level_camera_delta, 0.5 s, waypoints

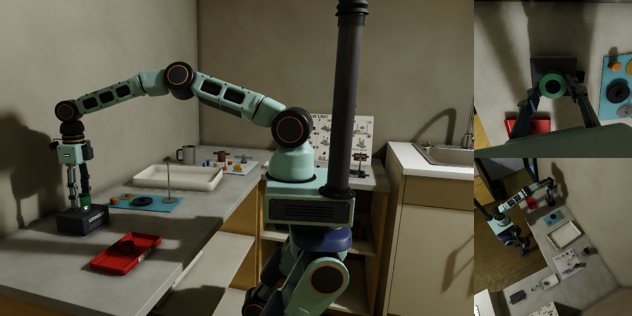R -506 389 1009, 1 100 0, 4 0 100, 56. Camera 494, 0 24 97, 100 -1 0

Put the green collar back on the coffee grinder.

R501507500500541501485
